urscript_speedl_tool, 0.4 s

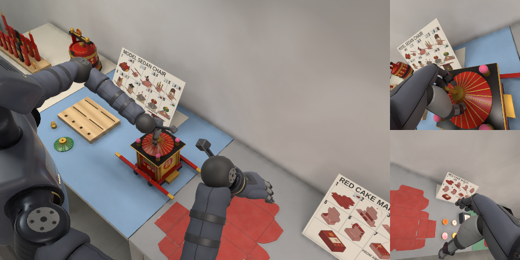R 169 804 510, 0 100 0, 89 0 45, 96, tips 15 -12 123, 21 106 124, 4 106 125, -13 107 122, -28 104 102. L -94 1146 1015, -1 100 1, -18 1 -98, 28, tips 15 -17 124, 15 -76 125, 7 -44 67, -10 -41 59, -22 -41 54. Camera 1353, 4 73 68, 100 -6 0

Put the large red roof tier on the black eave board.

speedl(in_tool([0.000, 0.000, 0.000, 0.00, 0.00, 0.00]), a=5) # right
rq_move(0) # right
set_thumb([0.000, 0.000, 0.000]) # right
set_index([0.000, 0.000, 0.000]) # right
set_middle([0.000, 0.000, 0.000]) # right
set_ring([0.000, 0.000, 0.000]) # right
set_little([0.000, 0.000, 0.000]) # right
speedl(in_tool([-0.017, -0.001, -0.063, 0.01, 0.00, -0.01]), a=5) # left
rq_move(158) # left
set_thumb([0.000, 0.011, 0.000]) # left
set_index([0.000, -0.014, 0.000]) # left
set_middle([-0.003, -0.003, 0.019]) # left
set_ring([0.000, 0.000, 0.007]) # left
set_little([0.001, 0.005, 0.011]) # left
